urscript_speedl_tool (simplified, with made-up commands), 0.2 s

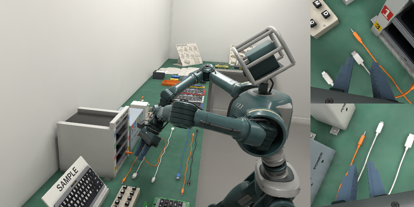R 43 628 1586, -19 86 47, 92 -1 39, 18. L -48 625 1149, -45 87 -23, -46 -1 89, 30. Base. Camera 1544, 1 31 95, 100 -4 0

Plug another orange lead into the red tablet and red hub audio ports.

right: speedl(in_tool([0.094, 0.027, 0.077, -0.37, -0.02, 0.65]), a=5)
right: rq_move(214)
left: speedl(in_tool([0.086, -0.049, 0.087, 0.29, 0.00, -0.46]), a=5)
left: rq_move(186)
set_base([0.000, 0.000, 0.00])
